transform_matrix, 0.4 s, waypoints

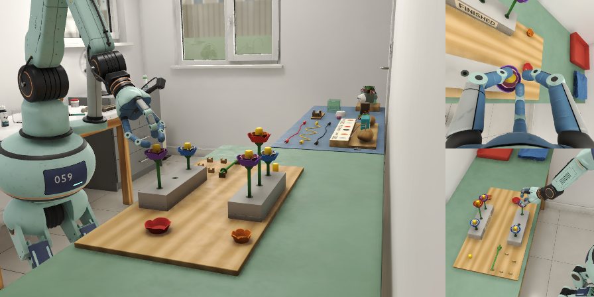R 508 13 187, 75 -4 -66, 13 -97 20, 22, tips 0 -22 147, 12 6 144, -18 11 147. Base. Camera 1316 -598 406, -67 70 -25, 73 68 -3
matrix: 0.654 0.125 0.746 0.508 0.232 -0.972 -0.040 0.013 0.720 0.199 -0.664 0.187; gripper: 0.022; thumb: 0.000 -0.022 0.147; index: 0.012 0.006 0.144; middle: -0.018 0.011 0.147
base: 0.000 0.000 0.000

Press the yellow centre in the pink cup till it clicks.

matrix: 0.645 -0.072 0.761 0.503 -0.028 -0.997 -0.071 -0.002 0.764 0.025 -0.645 0.187; gripper: 0.036; thumb: 0.000 -0.026 0.147; index: 0.023 0.013 0.146; middle: -0.022 0.013 0.147
